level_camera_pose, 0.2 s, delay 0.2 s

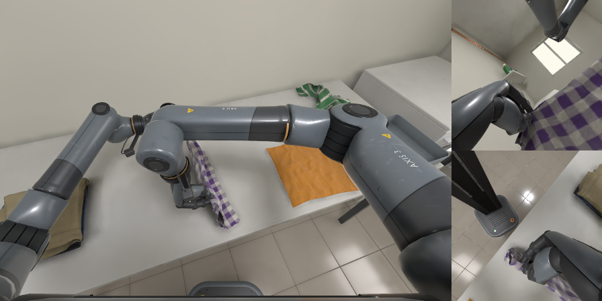R -45 482 226, 69 68 22, -65 73 -22, 0, tips 16 46 121, 24 58 124, 6 58 124, -13 54 121. L -136 483 479, 71 66 24, -63 75 -20, 0, tips 17 -44 121, 24 -58 124, 6 -57 124, -13 -53 121. Base. Head 0 52. Camera 1503, 0 78 62, 100 0 0
R489621306569568522435573478000t500500500i500500500m500500500r500500500 L466621370571566524437575480000t500500500i500500500m500500500r500500500 B500500500 E500500

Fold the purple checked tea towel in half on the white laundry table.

R498612309574563524441578480000t504519490i499487494m500493497 L475612373576559526444581482000t504480490i499515494m500506497 E499500
